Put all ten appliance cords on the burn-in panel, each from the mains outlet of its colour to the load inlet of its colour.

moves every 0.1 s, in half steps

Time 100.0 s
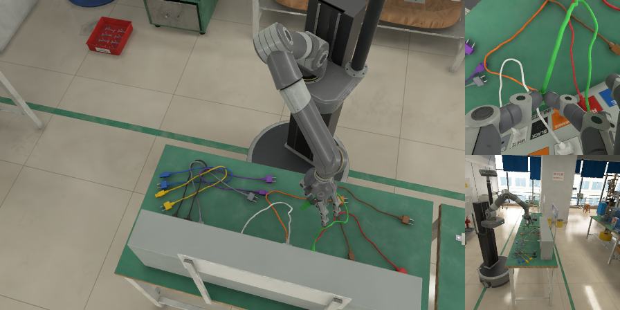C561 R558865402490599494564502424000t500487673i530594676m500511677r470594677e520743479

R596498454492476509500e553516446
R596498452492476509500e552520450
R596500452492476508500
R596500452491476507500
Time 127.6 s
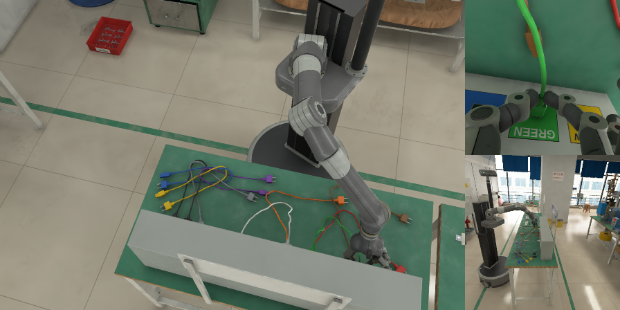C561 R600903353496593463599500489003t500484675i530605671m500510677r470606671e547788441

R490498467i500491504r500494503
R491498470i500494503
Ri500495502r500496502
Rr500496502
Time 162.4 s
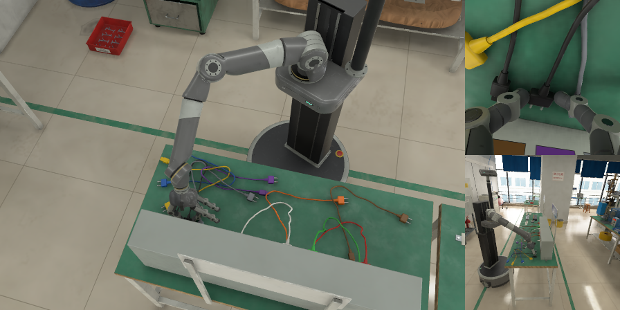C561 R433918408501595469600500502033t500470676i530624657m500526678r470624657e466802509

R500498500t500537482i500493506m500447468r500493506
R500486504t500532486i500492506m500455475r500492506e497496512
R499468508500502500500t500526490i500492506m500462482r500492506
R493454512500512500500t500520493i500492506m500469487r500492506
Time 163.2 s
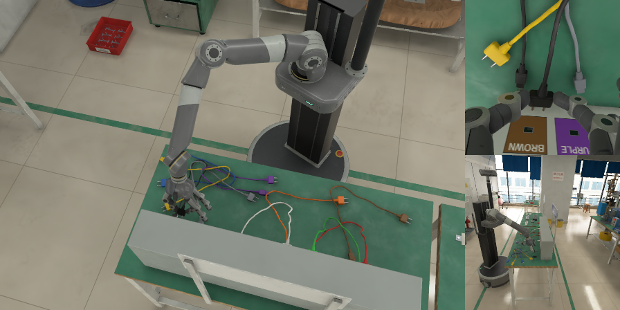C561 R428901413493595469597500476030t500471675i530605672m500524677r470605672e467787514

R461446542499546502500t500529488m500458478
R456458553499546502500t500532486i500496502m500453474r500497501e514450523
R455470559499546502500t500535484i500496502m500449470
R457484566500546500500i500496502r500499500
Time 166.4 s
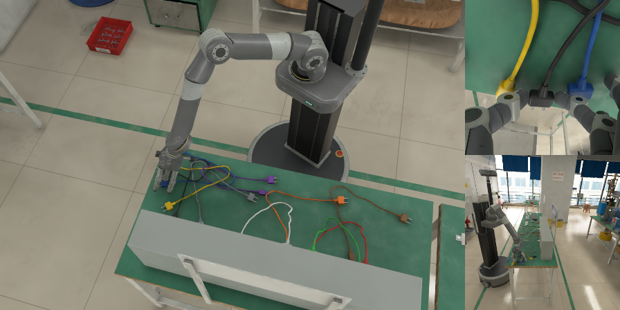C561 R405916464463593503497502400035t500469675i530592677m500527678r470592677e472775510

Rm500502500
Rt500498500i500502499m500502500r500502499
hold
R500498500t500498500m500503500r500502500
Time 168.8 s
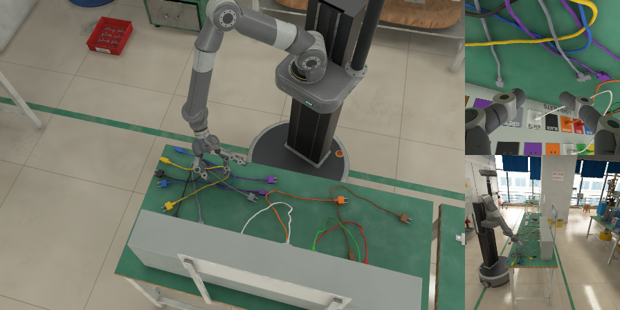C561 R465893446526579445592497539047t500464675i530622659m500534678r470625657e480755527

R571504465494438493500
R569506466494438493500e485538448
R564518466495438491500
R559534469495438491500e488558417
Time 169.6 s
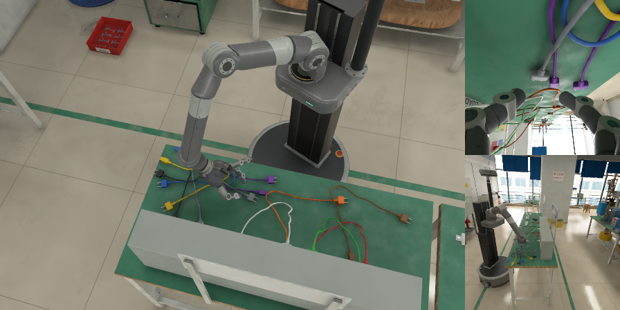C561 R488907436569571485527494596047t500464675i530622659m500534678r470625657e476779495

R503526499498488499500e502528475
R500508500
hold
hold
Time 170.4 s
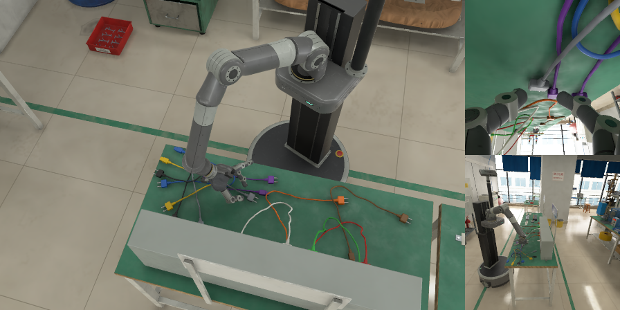C561 R490911435562578490522495597040t500467675i530621660m500530678r470625657e482776487

R517500492504500528500t500500501m500499500e555444462
R516502494504500528500t500509498i500502498m500486496r500497503e562448457
R517502492505500528500t500502500i500504496m500499500r500500501e563454459
R517502492505500528500t500508498i500503498m500489497r500497502e565460460
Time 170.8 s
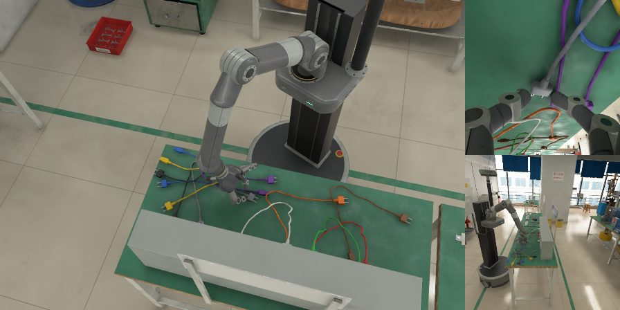C561 R493912433545589492523498597026t500472675i530620661m500521676r470624658e494765479

R514504493504500526500t500499501m500506502r500501499e565466458
R511504494504502521500i500504496r500503498e556476465
R511508494502500516500t500497501m500507502
R508512497501500509500t500496501m500505501r500503498
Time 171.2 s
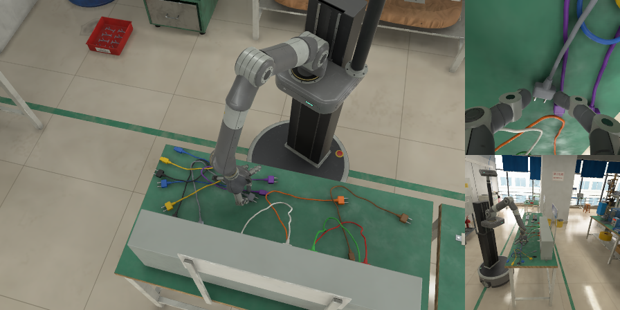C561 R496913432530595493524499597031t500472676i530624658m500526678r470624658e505760472

R504512500t500496500
R503512503502500501500t500496500m500504500
R503510503t500496500m500503500
R503510503m500503500
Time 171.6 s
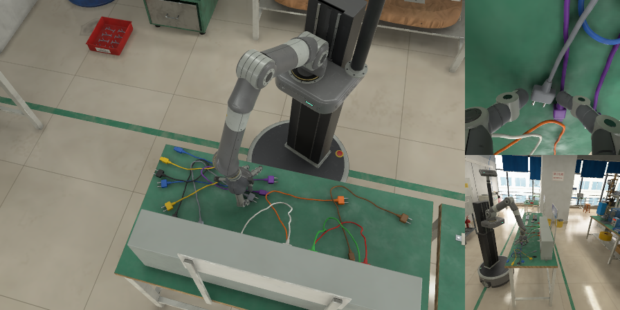C561 R497916432528596494524499597040t500468676i530625657m500530678r470624658e506761471

R503512503
R501512503
hold
R500504500
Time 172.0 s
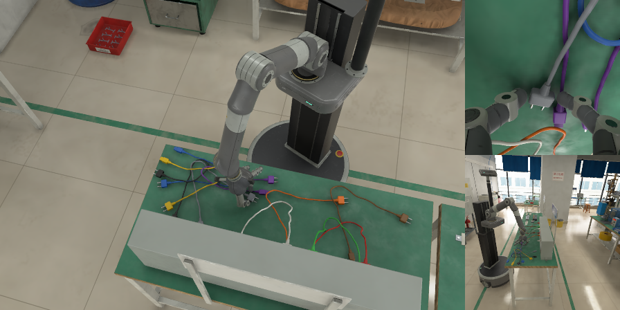C561 R497917432528596494524499597041t500466676i530625657m500531678r470624658e506763470

Rm500502501
Rm500503501
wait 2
R501504503t500504500m500498501
Rt500505500m500496501
Rt500505500
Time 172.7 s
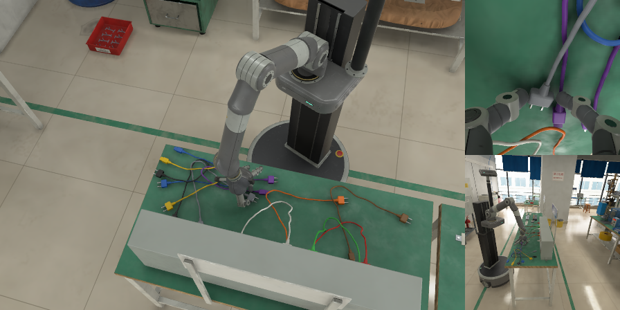C561 R497917433528596495524498597037t500469676i530625657m500529678r470624658e506763470

Rt500505500m500496500
Rt500501500m500499500
Rt500514495i500496503m500478493r500499501
Rt500528488i500493506m500458481r500496504
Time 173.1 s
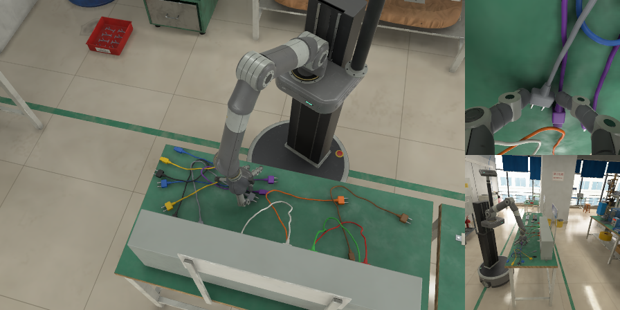C561 R497917433528596495524498597033t500472676i530624658m500528677r470623658e506763470

Rt500537482i500492506m500446469r500492507
R499500497i500492506r500491507
R498486499i500492506r500492506
R499468502i500492505r500492506
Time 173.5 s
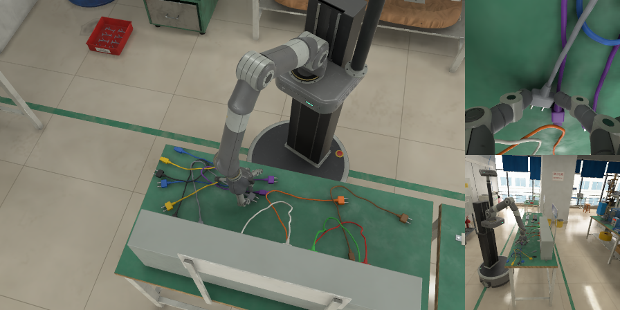C561 R497916433528596494524499597030t500474675i530614665m500526677r470614666e506762471

R503446514498494499500i500492505r500492505
R505432528499486497500i500492505
R507432551498482495500i500492504
R511444572498478495500i500492504r500495503
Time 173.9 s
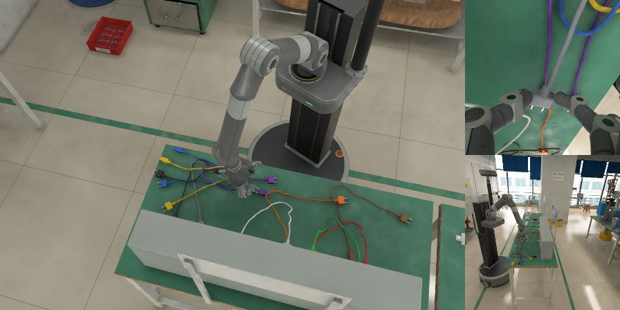C561 R498903439530595496515500599030t500474675i530604671m500526677r470606671e509751478

R510468589498476495500i500493504r500494503e507462535
R508494599500476494500e495480528
R506524594500478494500i500495503r500496502e474504520
R502546583500480494500r500496502e470524498
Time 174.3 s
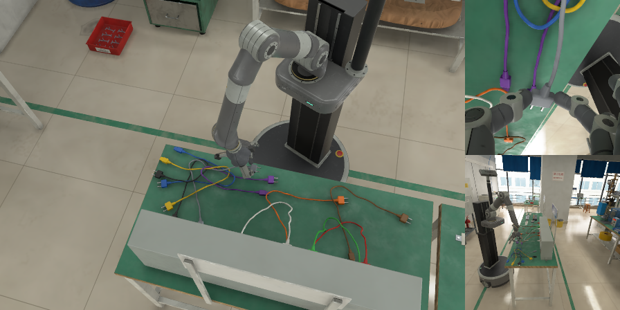C561 R500901460534594500498501600030t500474675i530597675m500526677r470600674e508746485

R501560559502482496500e468540482
R501564533502486496500e468546478
R500552515e472542484
R500536506
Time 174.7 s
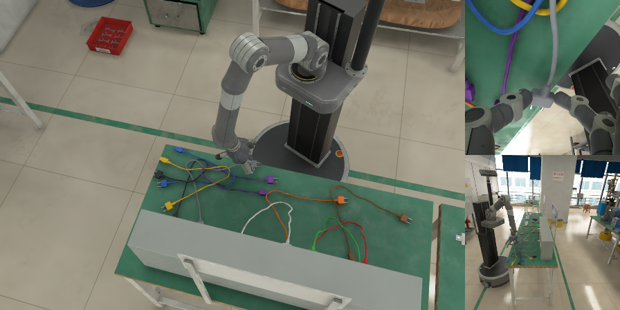C561 R500914469537593504488501599030t500474675i530595676m500526677r470597676e500755482

R500518500
R501506498499500502500
hold
R499498502
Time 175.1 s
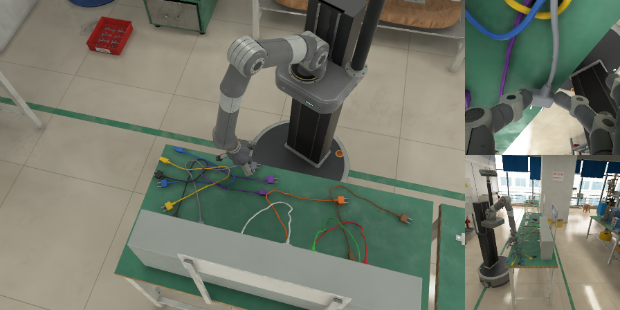C561 R500916469536593504487501599030t500474675i530595676m500526677r470597676e499757481

hold
hold
Rt500519493m500470488
Rt500501500m500499500
Rt500499500m500501500
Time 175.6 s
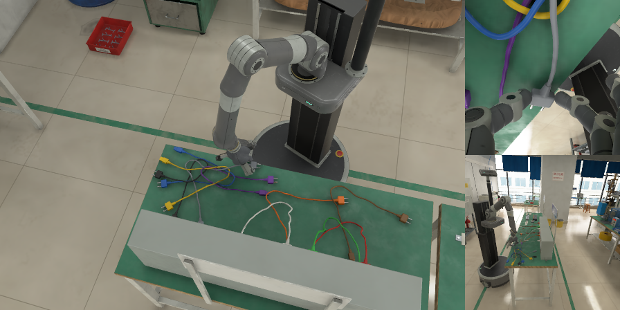C561 R500916469536593504487501599033t500473675i530595676m500528678r470597676e499757481

Rt500497500m500502500
Rt500497500m500501500
Rm500501500
Rt500497500i500509496r500508496
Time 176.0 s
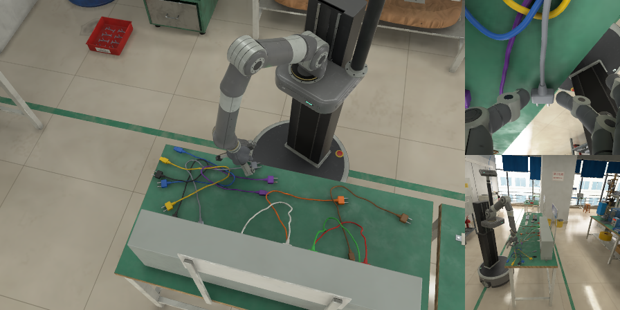C561 R500916469536593504487501599037t500470675i530595676m500530678r470597676e499757481

Rt500497500i500517491m500501500r500517490
R498484499t500496500i500520488m500503500r500520487
R493458501i500518487r500517488
R491434507502514501500i500513490r500512491
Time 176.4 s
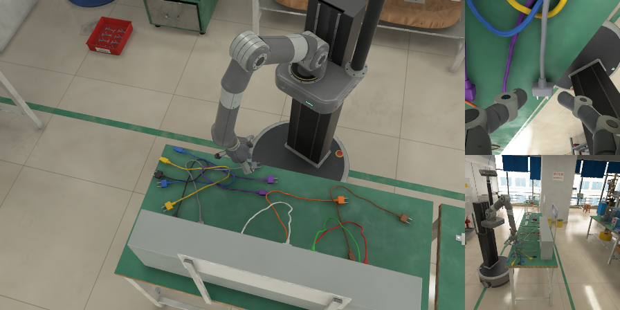C561 R499910469536593503489501599043t500466675i530617663m500532678r470619662e501753482

R497418518500538500500i500509493r500507494
R483422515501556498500t500498500i500505496m500502500r500504497
R453440498501564498500r500502498
R430466477501564498500
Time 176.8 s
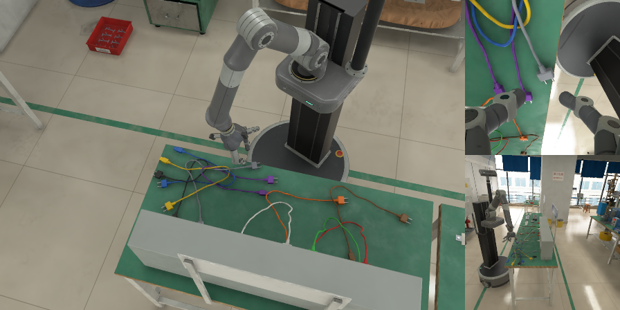C561 R492895470534593488531500595047t500464675i530623658m500534678r470624658e507741493

R416492462501564498500i500501499
R415504455499564497500i500502498
R415506455498566499500e470520505
R415508455500564500500e475518502
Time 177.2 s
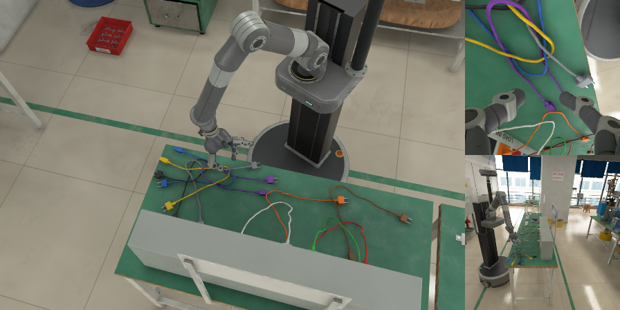C561 R473895460526593473573499568047t500464675i530623659m500534678r470625657e502744494

R416508453499564502500i500503497
R416508453499564502500
R417506454499564502500
R417506454499564502500
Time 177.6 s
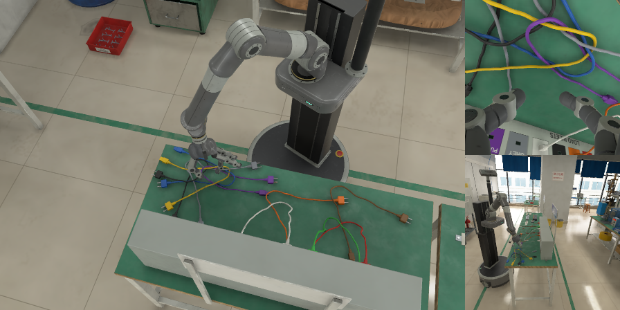C561 R454897449510593465597499525047t500464675i530622659m500534678r470625657e498749491

R416508451499566502500
R417508450499566502500
R416508451499564502500
R416508451499564502500
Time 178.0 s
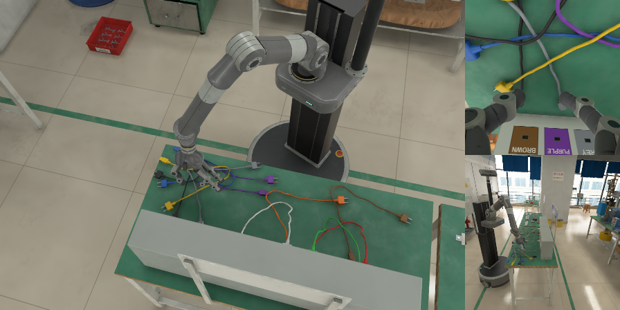C561 R435898438493593464597498476047t500464675i530622659m500534678r470625657e498755484

R416510451499564502500
R424518453499562502500
R431534458499560502500
R450544468501550503500
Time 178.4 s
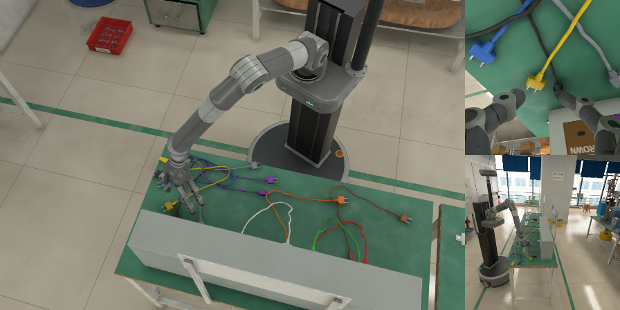C561 R419904429478593471576498435047t500464675i530622659m500534678r470625657e500767471

R473546482501534503500
R491534492499518502500
R496516498
hold
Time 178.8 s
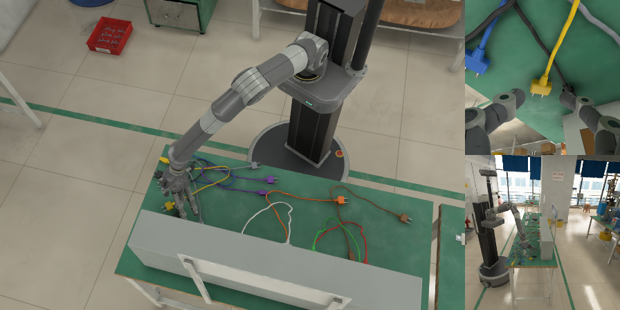C561 R416910427474593474567498426047t500464675i530622659m500534678r470625657e501776465

hold
R502500501
R497506501502498501500
R492518499503498499500
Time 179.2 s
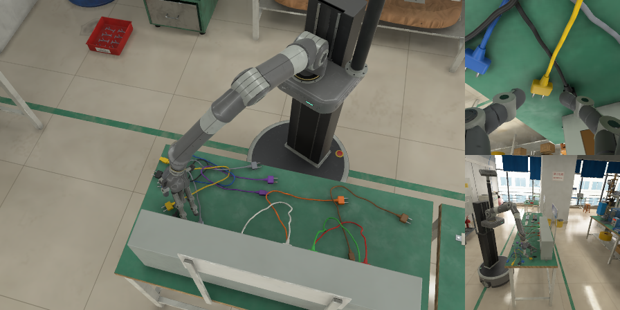C561 R416911427474593474568499427047t500464675i530622659m500534678r470625657e501776465

R488526497505498498500
R488528497505498498500
R493526497
R496522500500498500500
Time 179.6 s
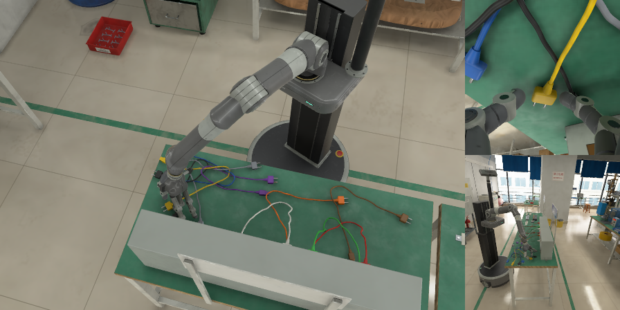C561 R414917426476594476569500428047t500464675i530622659m500534678r470625657e500783463

R498516499
hold
hold
Rt500500501
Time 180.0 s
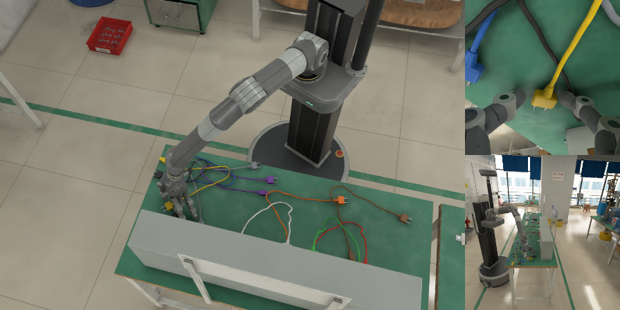C561 R414918426476594476569500428047t500464675i530622659m500534678r470625657e499785463

Rm500500501
R502502494
R505502489t500504500i500502498m500497500
Rt500505500m500495500
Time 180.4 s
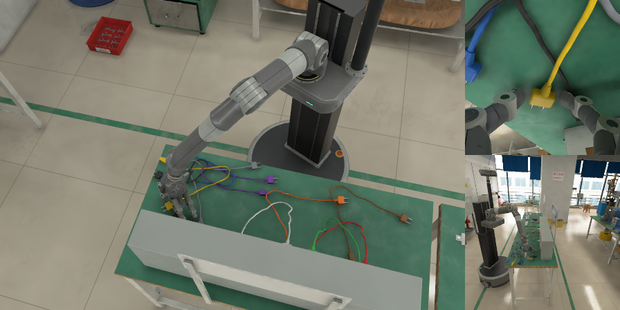C561 R414918425476594476569500428044t500465676i530622660m500532678r470625657e500785463

Rt500505500m500495500
Rt500505500i500503497m500495500
Rt500505500m500495500
Rt500505500m500495500
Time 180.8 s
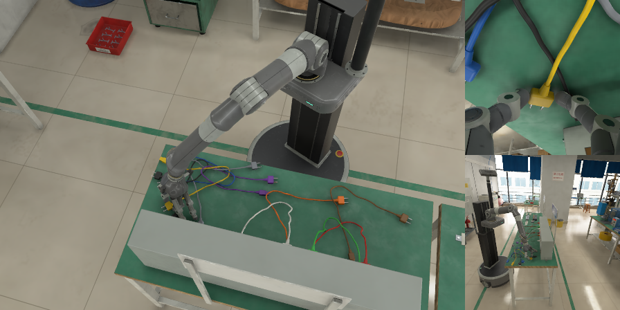C561 R414918425476594476569500428035t500470676i530621660m500528678r470625657e500785462

Rt500501500m500498500
Rt500515495i500502498m500477492r500496503
Rt500529488i500498501m500457479r500493506
Rt500539481i500495504m500446467r500493506
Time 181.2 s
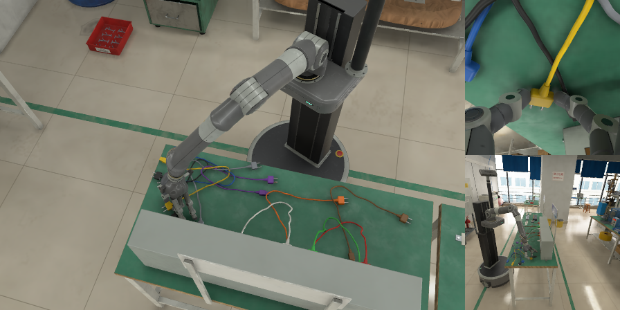C561 R414918425476594476569500428030t500472675i530617664m500526678r470620661e500785462

R500500500i500494505r500492506
R501484498i500495503r500492506
R503466497500498500500t500534484i500496503m500449471r500492506e507474505
R522452490500486500500t500529487i500494504m500455477r500492505e511454511
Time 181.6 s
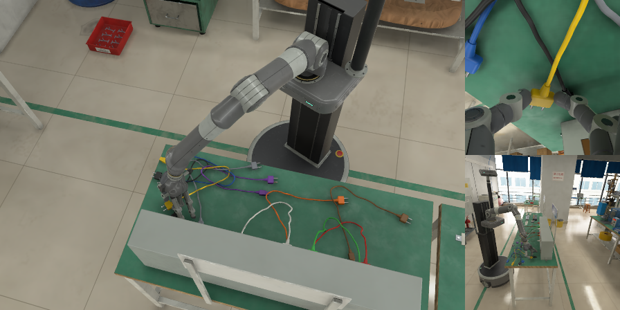C561 R415913424476594475571500429030t500473675i530610669m500526678r470611668e500782463

R540444482500472500500t500524491i500492505m500462483r500492505
R557436472500460500500t500519494i500494504m500470488r500492505
R568434468500454500500t500522492m500465485r500492505
R575434467500452500500t500527489m500460480r500492504
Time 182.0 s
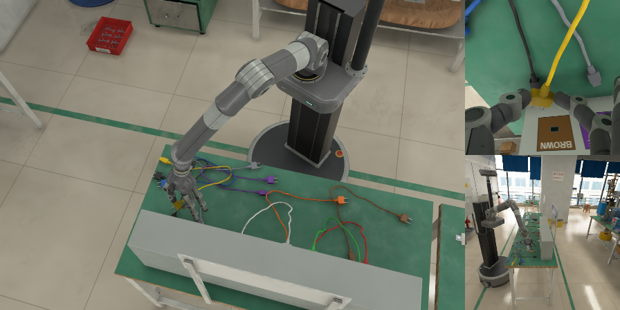C561 R429899418484594469589500454030t500472675i530604673m500526678r470601674e505768467

R580440471500452500500t500530487i500503498m500455477r500496502
R587454474500452500500t500534484m500451472r500498501
R594470479501452498500t500537482m500447468r500498501
R600480484501452498500i500503498r500498500e519462521
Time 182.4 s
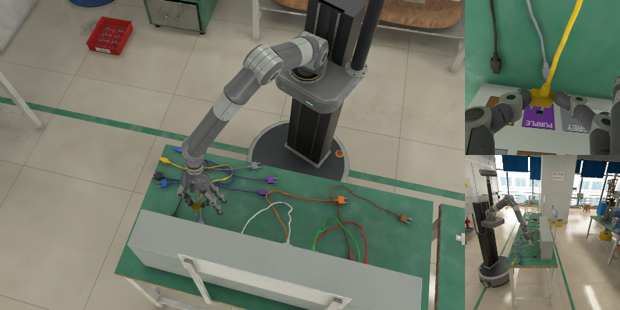C561 R449890413496594465600501490030t500473675i530605673m500526678r470597676e512756471

R603486487499452497500r500499500
R602488491498452499500r500498500
R603490492500452500500
R603494498501452498500
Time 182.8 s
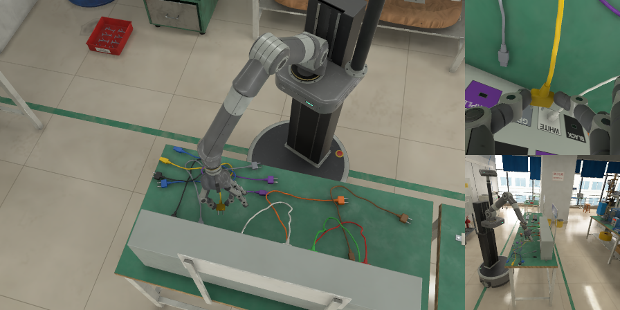C561 R472887411508594466596501527030t500473675i530605672m500526678r470594676e517748475

R603498507501452498500
R601500517499454497500
R600504525499452497500
R596508534501452498500
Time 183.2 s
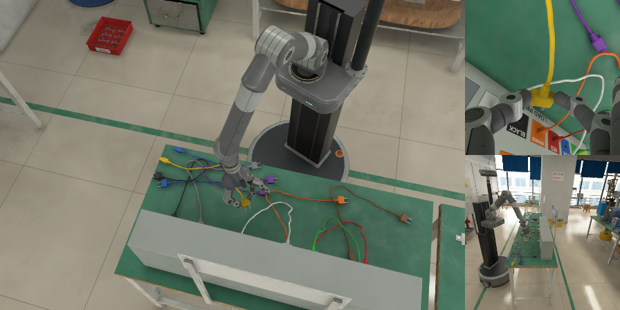C561 R495888416521593471580501560030t500473675i530605672m500526678r470594676e521744477

R594510540501452498500
R592512545499452497500
R593514548499452497500
R591514547501454498500e508490506
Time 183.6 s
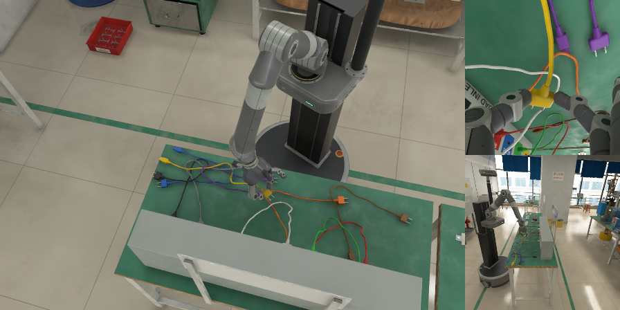C561 R516891426531593480553501585030t500473675i530605672m500526678r470594676e524741479

R590518549501454498500
R583530550501452498500
R575544549500452500500
R564560549501452498500
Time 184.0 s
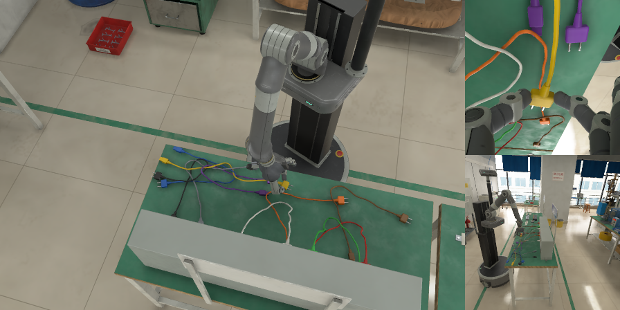C561 R534899438536593492518501598030t500473675i530605672m500526678r470594676e525742477

R553570549501454498500
R542568539501462498500
R531558530500472500500
R518544519500486500500
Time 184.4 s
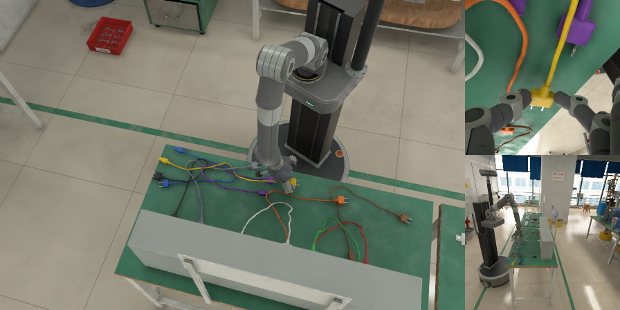C561 R542913446538593502492501600030t500473675i530605672m500526678r470594676e521752468

R507534509500496500500
R501518503t500534484m500449471
Rt500529487i500501499m500455477r500496502
Rt500524491i500498501m500462483r500493503
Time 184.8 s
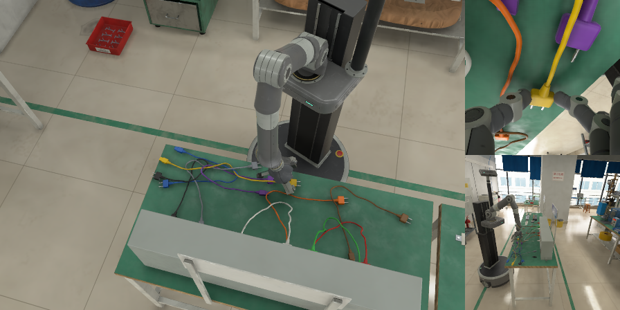C561 R543916447538593502491501600030t500473675i530603673m500526678r470592677e519756466

Rt500519494i500499500m500470488
Rt500513496i500502499m500479493r500498501
Rt500505499m500493498r500502499
Rt500500499i500504498m500501500r500504498
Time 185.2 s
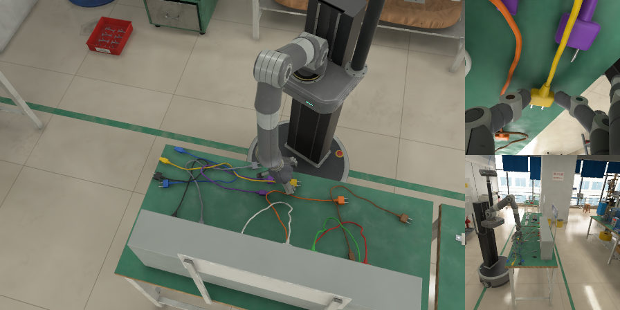C561 R543916447538593502491501600032t500472676i530602674m500527678r470589678e519756466

Rt500498500m500501500
Rt500497500m500502500
Rt500498500
Ri500506497m500502500r500508497
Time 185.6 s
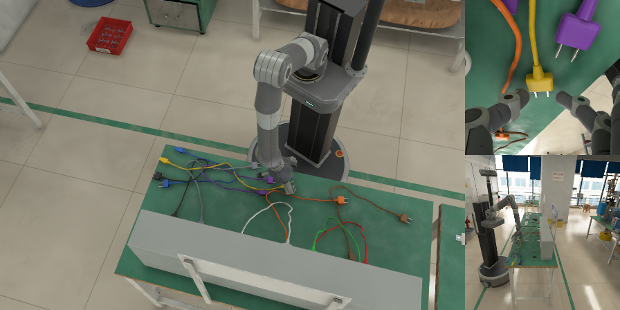C561 R543916447538593502491501600037t500469675i530603673m500529678r470592677e519756466

Rt500498500i500511493r500515493
R497496501t500496500i500515489m500503500r500521489
R493474501i500512492r500520488
R490446502500502500500r500516489
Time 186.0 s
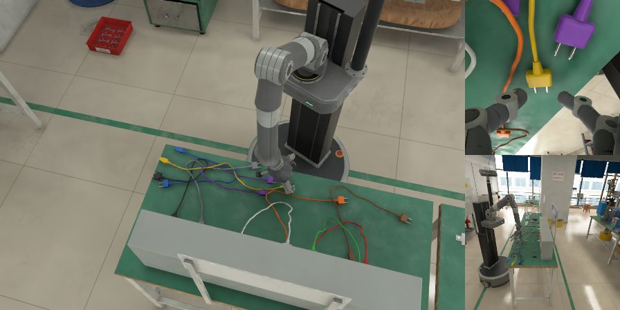C561 R542912447538593502492501600043t500466676i530616665m500532678r470616664e520753468

R493422506500510500500i500506495r500510492
R496408509500518500500t500504500i500509493m500495500r500506494
R501402513502522501500
R503400514503524499500t500504500e546424580
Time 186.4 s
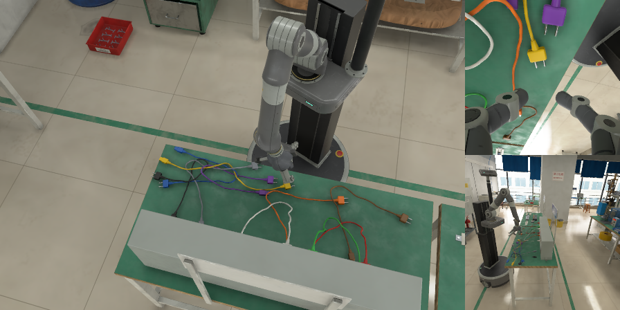C561 R541892449537593497506501600037t500468676i530624658m500528678r470620661e529737480

R503400512501526498500t500503500i500501499m500494499
R498400510501526498500t500511497i500498502m500482494r500502498
R480410502501524498500t500503499i500501499m500494498r500505496
R456426490501524498500t500499501i500502498m500506502
